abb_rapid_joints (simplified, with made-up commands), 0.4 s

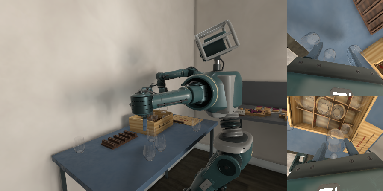R joints 108 22 -101 92 -76 91 33, 464 -79 1028, 0 -11 -99, 57 -82 9, 58. L joints 83 73 -84 131 83 -92 -84, 350 288 951, 7 6 -100, 62 -78 -1, 76. Torso joints 390. Base. Camera -258 988 1281, 65 -75 -15, -76 -65 -4
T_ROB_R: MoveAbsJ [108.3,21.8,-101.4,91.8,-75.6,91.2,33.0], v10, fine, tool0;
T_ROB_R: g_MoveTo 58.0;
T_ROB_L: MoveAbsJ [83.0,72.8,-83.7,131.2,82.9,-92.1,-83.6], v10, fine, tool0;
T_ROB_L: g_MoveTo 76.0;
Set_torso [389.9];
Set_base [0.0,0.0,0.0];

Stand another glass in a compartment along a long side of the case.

T_ROB_R: MoveAbsJ [106.3,19.8,-102.7,87.9,-77.9,90.2,31.0], v80, fine, tool0;
T_ROB_R: g_MoveTo 51.2;
T_ROB_L: MoveAbsJ [78.3,94.5,-84.4,138.4,85.2,-85.5,-100.8], v300, fine, tool0;
